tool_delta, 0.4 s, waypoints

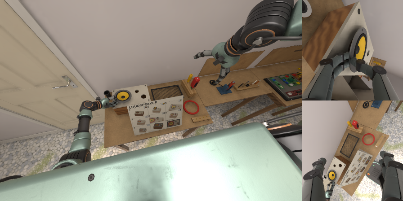R 258 317 360, 4 90 43, 66 30 -69, 126, tips 0 -75 146, 12 74 147, -12 74 147. L -283 711 423, 51 62 60, 39 -79 47, 0, tips 0 2 139, 12 -9 146, -12 -9 146. Base. Camera 1669, 0 86 51, 100 0 0

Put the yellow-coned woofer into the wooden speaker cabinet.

R500500499500500500500 L500494501500500500501t500476483i500528484m500525486 B500500500
